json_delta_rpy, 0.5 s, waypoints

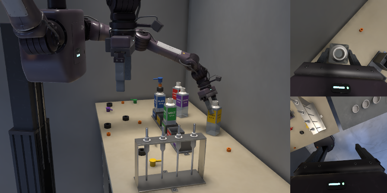R 376 -401 450, 0 0 -100, 0 -100 0, 110. L 741 288 132, 41 -29 -87, -58 -81 0, 59. Base. Camera 489 -1134 634, -7 95 -29, 100 8 1

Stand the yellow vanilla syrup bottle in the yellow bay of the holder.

{"right": {"position": {"x": -0.2, "y": 0.1, "z": 0.2}}, "left": {"position": {"x": -32.5, "y": 11.9, "z": 94.3}, "rotation": {"roll": 0.2, "pitch": 0.0, "yaw": 8.9}, "grip": 0.48}, "base": {"forward": -0.1, "left": 0.1, "turn_left": 0.0}}
